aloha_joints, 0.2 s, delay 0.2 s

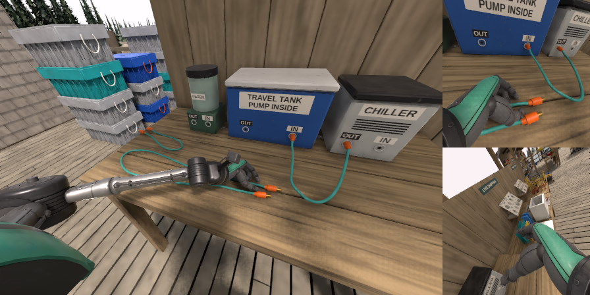R joints 58 119 17 125 85 -99 137, 330 -397 529, 92 -1 -39, -5 -100 -7, 96, tips 15 -12 123, 21 106 124, 4 106 125, -13 107 122, -28 104 102. L joints 53 59 -65 124 36 -39 92, 484 49 14, 4 -70 -71, -100 -6 1, 13, tips 15 -27 124, 15 -67 126, 6 -44 75, -10 -40 66, -21 -39 60. Torso joints 213. Base. Head 20 30. Camera 156 31 424, 72 30 -62, 34 -94 -6
[0.922, 1.038, -1.130, 2.165, 0.633, -0.675, 1.609, 0.14, 0.015, -0.027, 0.124, 0.015, -0.067, 0.126, 0.006, -0.044, 0.075, -0.010, -0.040, 0.066, -0.021, -0.039, 0.060, 1.013, 2.082, 0.290, 2.181, 1.490, -1.733, 2.399, 1.00, 0.015, -0.012, 0.123, 0.021, 0.106, 0.124, 0.004, 0.106, 0.125, -0.013, 0.107, 0.122, -0.028, 0.104, 0.102, 0.213, 0.000, 0.000, 0.000, 0.351, 0.519]

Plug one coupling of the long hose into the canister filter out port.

[0.941, 0.972, -1.154, 2.157, 0.580, -0.724, 1.654, 0.15, 0.015, -0.026, 0.124, 0.015, -0.067, 0.126, 0.006, -0.043, 0.075, -0.010, -0.040, 0.066, -0.021, -0.038, 0.059, 1.013, 2.082, 0.290, 2.179, 1.490, -1.732, 2.398, 1.00, 0.015, -0.012, 0.123, 0.021, 0.106, 0.124, 0.004, 0.106, 0.125, -0.013, 0.107, 0.122, -0.028, 0.104, 0.102, 0.213, 0.000, 0.000, 0.000, 0.350, 0.518]
